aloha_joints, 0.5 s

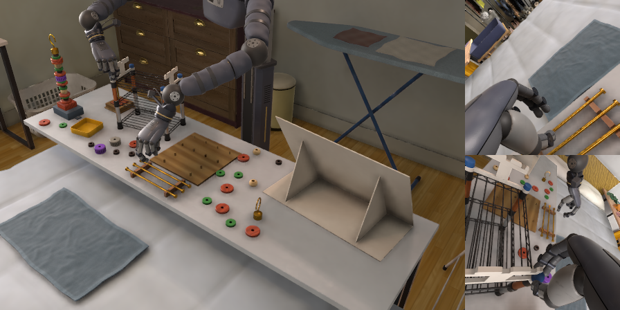R joints 78 14 -86 55 111 -63 -60, 613 8 238, 0 0 -100, -4 100 0, 13, tips 15 33 124, 23 62 125, 6 61 125, -10 41 58, -21 40 53. L joints 54 49 -69 63 52 -40 34, 660 420 115, 0 0 -100, -99 -17 0, 27, tips 15 -26 124, 24 -68 126, 7 -68 126, -10 -40 66, -21 -39 60. Torso joints 815. Base. Camera 1143 1618 982, -47 -68 -57, -83 56 0
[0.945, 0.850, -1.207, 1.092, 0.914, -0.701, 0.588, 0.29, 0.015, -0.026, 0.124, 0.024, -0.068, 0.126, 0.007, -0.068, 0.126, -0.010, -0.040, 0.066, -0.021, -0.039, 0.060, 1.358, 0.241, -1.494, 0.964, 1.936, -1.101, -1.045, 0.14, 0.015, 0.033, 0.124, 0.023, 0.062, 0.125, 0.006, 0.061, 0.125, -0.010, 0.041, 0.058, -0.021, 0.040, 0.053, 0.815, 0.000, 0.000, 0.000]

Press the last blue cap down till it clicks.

[0.945, 0.850, -1.207, 1.091, 0.914, -0.700, 0.587, 0.28, 0.015, -0.026, 0.124, 0.023, -0.068, 0.126, 0.007, -0.068, 0.126, -0.010, -0.040, 0.066, -0.021, -0.039, 0.059, 1.347, 0.239, -1.494, 0.959, 1.931, -1.094, -1.052, 0.00, 0.015, 0.038, 0.123, 0.023, 0.058, 0.124, 0.006, 0.058, 0.124, -0.010, 0.043, 0.056, -0.021, 0.042, 0.051, 0.815, 0.000, 0.000, 0.000]
